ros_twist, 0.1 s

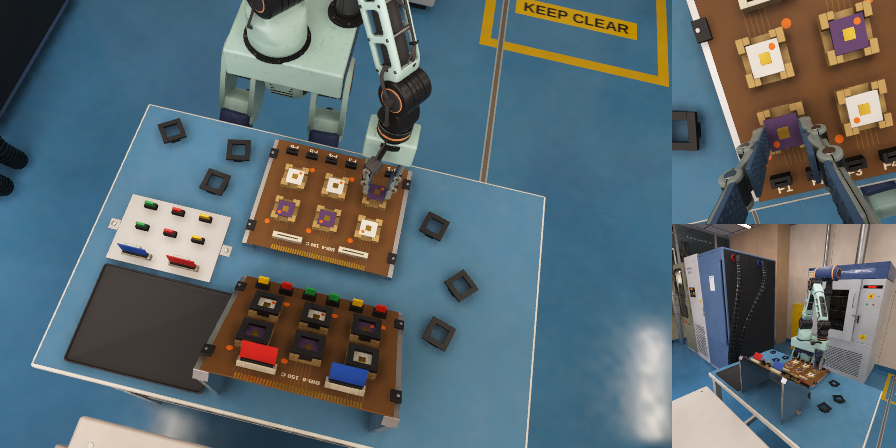R 307 293 921, 12 1 -99, -1 -100 -1, 34. Base. Camera 853 250 1918, -40 -2 -91, -22 97 7

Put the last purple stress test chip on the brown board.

twist: {linear: {x: -0.006, y: 0.001, z: -0.016}, angular: {x: 0.00, y: 0.00, z: 0.04}}
gripper: {position: 0.025}
cmd_vel: {linear: {x: 0.000, y: 0.000}, angular: {z: 0.00}}
